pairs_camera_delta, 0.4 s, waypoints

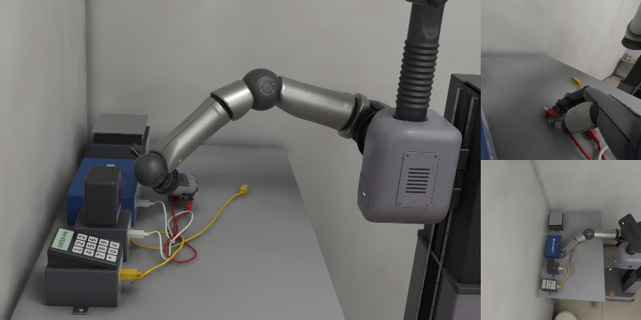R -148 83 1552, -26 52 81, 89 -19 41, 8, tips 13 28 105, 20 51 105, 6 48 106, -8 33 56. Base. Camera 649, 6 -93 -35

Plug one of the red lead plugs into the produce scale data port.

position x=-1 y=+2 z=+1 rotation rx=-0.1 ry=+0.0 rz=+0.0 grip=-8 thumb thumb_x=+2 thumb_y=+22 thumb_z=-8 index index_x=-1 index_y=-12 index_z=-4 middle middle_x=-1 middle_y=-9 middle_z=-5 ring ring_x=+0 ring_y=+0 ring_z=-4 | base forward=+0 left=+0 turn_left=+0.0
